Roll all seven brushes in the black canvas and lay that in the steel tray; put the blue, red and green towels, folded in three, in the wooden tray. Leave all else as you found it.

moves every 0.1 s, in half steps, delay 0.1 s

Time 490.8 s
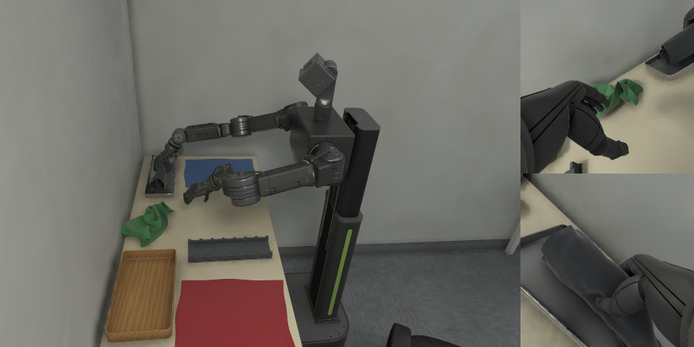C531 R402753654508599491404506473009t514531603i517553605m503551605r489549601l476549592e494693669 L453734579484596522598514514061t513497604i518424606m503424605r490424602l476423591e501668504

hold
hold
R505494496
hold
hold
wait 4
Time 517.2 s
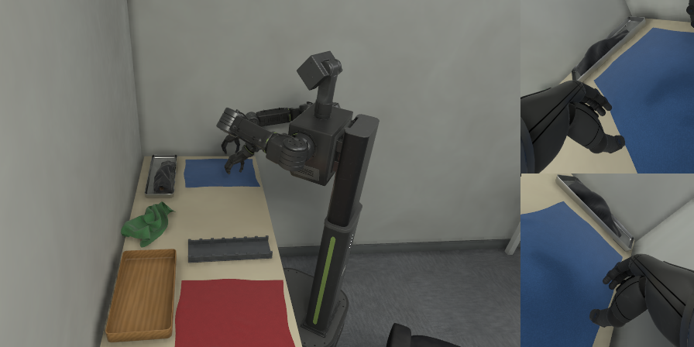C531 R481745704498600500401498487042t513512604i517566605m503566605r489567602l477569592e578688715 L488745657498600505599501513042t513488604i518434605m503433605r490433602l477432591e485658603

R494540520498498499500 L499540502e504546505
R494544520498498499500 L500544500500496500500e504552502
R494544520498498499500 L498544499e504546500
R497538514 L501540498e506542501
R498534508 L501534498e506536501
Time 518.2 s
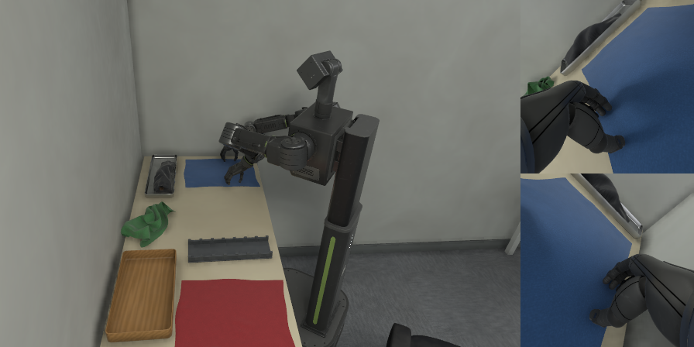C531 R479761710499600498401499485042t513512604i517566605m503566605r489567602l477569592e573694712 L488761658498600505599501515042t513488604i518434605m503433605r490433602l477432591e487673604

R502504496
L501504498
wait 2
Rt500505500i500495500m500496500r500495500l500495500 Lt500495500i500505500m500505500r500505500l500507500
hold
Ri500495500m500495500r500495500l500495500 Li500505500r500505500l500506500
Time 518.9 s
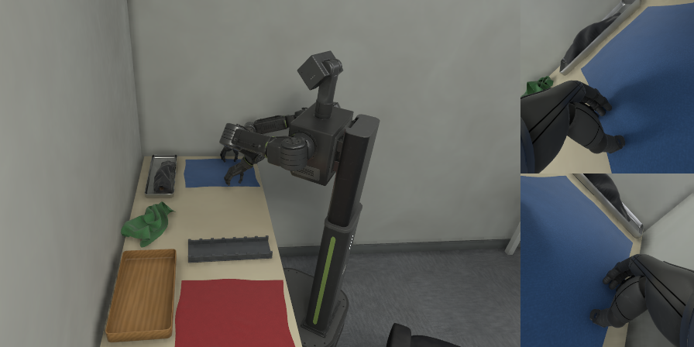C531 R479761710499600498401499485041t512512604i517565605m503566605r489566602l477568592e572694711 L488761658498600505599502515040t513488604i518435605m503434605r490434602l477433591e487674604

Rt500504500i500495500m500496500r500495500l500495500 Lt500496500i500505500m500504500r500505500l500506500
Rt500504500i500496500m500496500r500495500l500495500 Lt500496500i500505500m500504500r500505500l500506500
Ri500496500m500496500r500495500l500495500 Lt500496500i500505500m500504500r500505500l500505500
Rt500504500i500495500m500496500r500495500l500495500 Lt500495500i500505500m500504500r500505500l500505500
Rt501504500m500496500r500495500l500495500 Lt500495500i500505500m500504500r500505500l500505500
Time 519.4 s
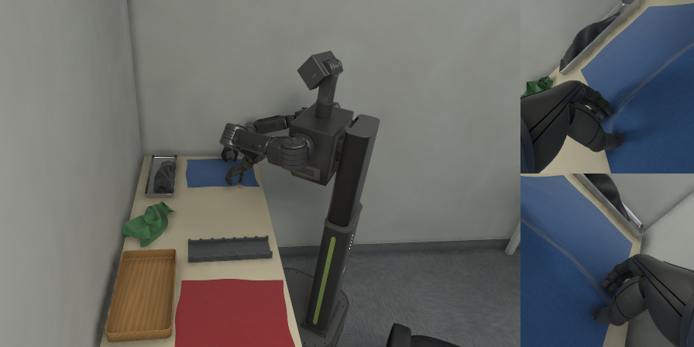C531 R479761710499600498401499486030t512516604i517558605m503559605r489558602l477559592e572694711 L488761658498600505599501515029t513484604i518443605m503441605r490442602l476444591e487674604

Rt501504500i500495500m500496500r500495500l500495500 Lt500495500i500505500m500504501r500505500l501505500
Rt500505500i500495500m500496500r500495500l500495500 Lt500494500i500505500m500504501r500505500l501505500
Ri500495500m500496500r500495500l500495500 Lt500494500i500505500m500504500r500505500l500505500
Rt500505500i500495500m500496500r500495500l500495500 Lt500494500i500505500m500505500r500505500l500504500
Rt500505500i500495500m500496500r500495500l500495500 Lt500494500i500505500m500505500r500505500l500504500
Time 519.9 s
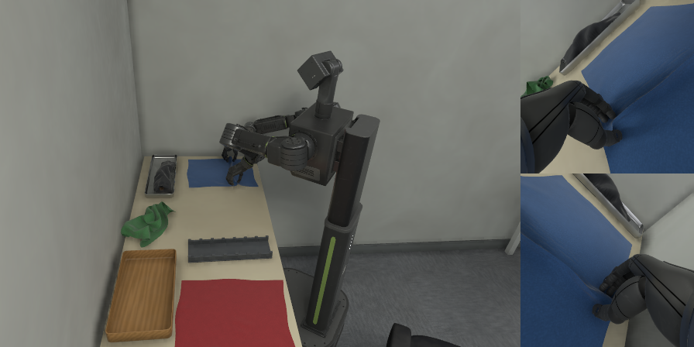C531 R479761710499600498401499486019t512520604i517551605m503553605r489550602l477551592e572694711 L488761658498600505599501515017t513479605i518451605m503447605r490450602l477452591e487674604

Rt500505500i500494500m500496500r500494500l500495500 Lt500493500i500505500m500505500r500505500l500505500
Rt500506500i500494500m500496500r500494500l500495500 Lt500493499i500506499m500505500r500505500
Ri500494499m500496500r500494500l500494500 Lt500492499i500506499m500505500r500505500l500505500
Rt500506500i500493498m500496500r500495499l500495500 Lt500492500i500505499m500505500r500505500
Rt500502500m500496500 Lt500498500m500505500r500504500
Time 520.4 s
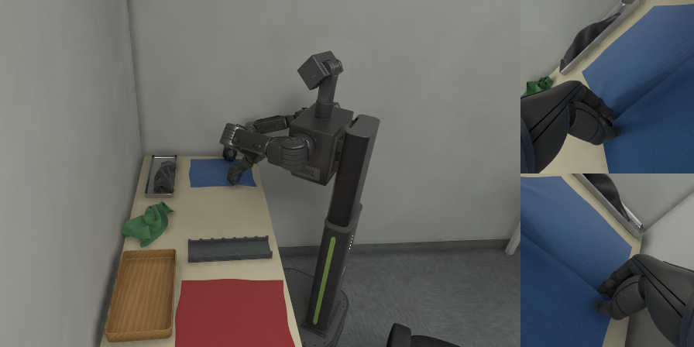C531 R479761710499600498401498486008t512525605i518544606m503546605r489542603l477543592e572694711 L488761658498600505599501515005t513474605i518458605m503454605r490458602l476458592e487674604

Rm500496500 Lm500505500
Rm500495500 Lm500506500
Rm500495500 Lt501484496i499506498m500502499
Rt501509498i499497499m500499499 Lt502474491i498510495m501503497
Rt502519494i499492497m501498498 Lt503466486i498514493m501505496
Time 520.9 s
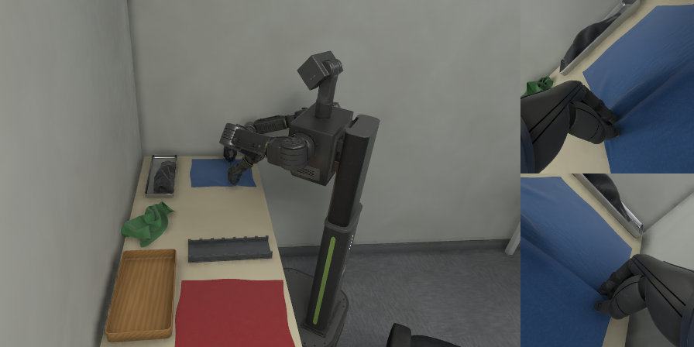C531 R479761710499600498401499486003t512525605i518541605m503541605r489539602l477540592e572694711 L488761658498600505599501515001t513474605i518461605m503460606r490462602l477460592e487674604

R501504498t504528489i498487494m501495496
Rt504528488i498485493
Ri497485493m500493497 Li496517492
Lt504471486
Rt504525488i497484492
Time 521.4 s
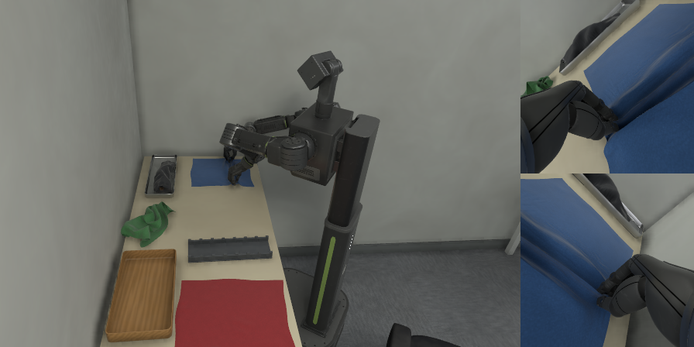C531 R479761710499600498401498486000t512532604i519542605m504541605r489539602l477540592e572694711 L488761658498600505599501515000t512468605i518458605m503459605r490462602l477460592e487674604

Rm501492496 Lm501507497
hold
hold
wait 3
R501494498 L500496496499500502500
R501484498499500502500 L500488496
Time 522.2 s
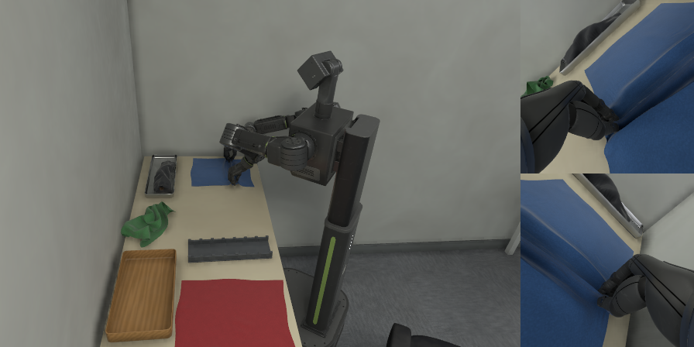C531 R479761710499600498401498485000t511532604i517542605m503541605r489539602l477540592e572694711 L488761658498600505599501515000t513468605i519459605m504459605r490462602l477460592e487674604

R500476500500500504500 L500478496500500504500e500478504
R501470498 L500472496e501470507
R501468498500500504500 L502470496500500504500e505466512
R501468498 L502470496e504468509
R501468498500500504500 L502472496498500504500e506470510
